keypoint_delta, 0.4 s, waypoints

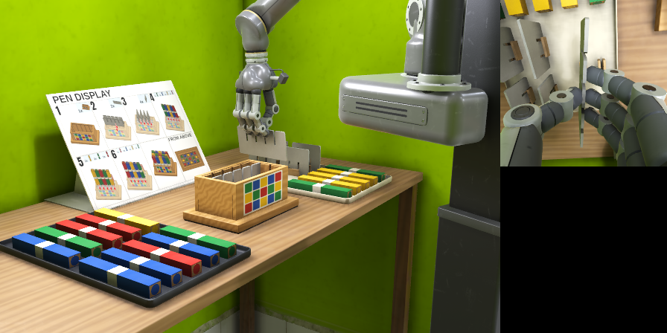R 27 285 1605, 5 100 1, -72 4 -69, 0, tips 0 -12 176, 30 10 178, 0 10 178, -30 11 178. Base. Camera 433, 0 24 97, 100 0 0

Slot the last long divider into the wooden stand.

R469476429532494486524498500t500512495i500494498m500495498r500494498
